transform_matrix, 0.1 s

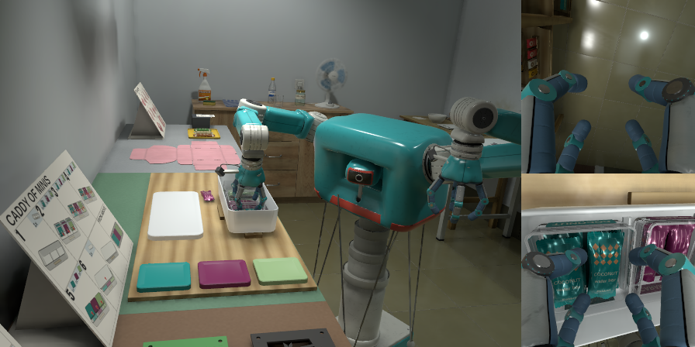R 509 -80 868, -11 -23 -97, -94 -29 18, 57, tips 0 -35 123, 35 0 124, 0 35 123, -36 0 124. L 335 443 989, -1 0 -100, -85 -52 0, 57, tips 0 35 123, 35 0 123, 0 -35 123, -35 0 123. Base. Camera 1209 865 1323, -59 -75 -30, -80 60 5
right matrix: 0.325 -0.939 -0.112 0.509 -0.928 -0.295 -0.226 -0.080 0.180 0.177 -0.968 0.868; gripper: 0.057; thumb: 0.000 -0.035 0.123; index: 0.035 0.000 0.124; middle: 0.000 0.035 0.123; ring: -0.036 0.000 0.124
left matrix: 0.522 -0.853 -0.005 0.335 -0.853 -0.522 -0.001 0.443 -0.002 0.005 -1.000 0.989; gripper: 0.057; thumb: 0.000 0.035 0.123; index: 0.035 0.000 0.123; middle: 0.000 -0.035 0.123; ring: -0.035 0.000 0.123
base: 0.000 0.000 0.000

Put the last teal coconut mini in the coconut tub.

right matrix: 0.325 -0.939 -0.112 0.509 -0.928 -0.294 -0.226 -0.080 0.180 0.178 -0.968 0.887; gripper: 0.056; thumb: 0.000 -0.034 0.123; ring: -0.035 0.000 0.124
left matrix: 0.522 -0.853 -0.005 0.335 -0.853 -0.522 -0.001 0.443 -0.002 0.004 -1.000 0.990; thumb: 0.000 0.034 0.123; middle: 0.000 -0.035 0.124
